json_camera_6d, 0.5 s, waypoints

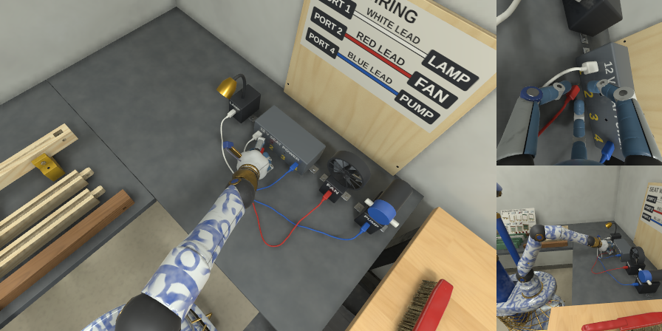R 35 -47 911, 22 -45 87, 93 -17 -33, 29, tips 0 -23 146, 19 11 146, -20 11 146. Base. Camera 826, 4 -44 -90
{"arm": {"position": [0.035, -0.047, 0.911], "rotation": [-0.297, -0.876, -0.381, 0.929, -0.174, -0.326], "gripper": 0.029, "thumb": [0.000, -0.023, 0.146], "index": [0.019, 0.011, 0.146], "middle": [-0.020, 0.011, 0.146]}, "base": [0.000, 0.000, 0.000]}

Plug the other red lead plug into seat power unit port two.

{"arm": {"position": [0.039, -0.042, 0.922], "rotation": [-0.318, -0.865, -0.389, 0.929, -0.202, -0.309], "gripper": 0.029, "thumb": [0.000, -0.023, 0.146], "index": [0.019, 0.011, 0.146], "middle": [-0.020, 0.011, 0.146]}, "base": [0.000, 0.000, 0.000]}
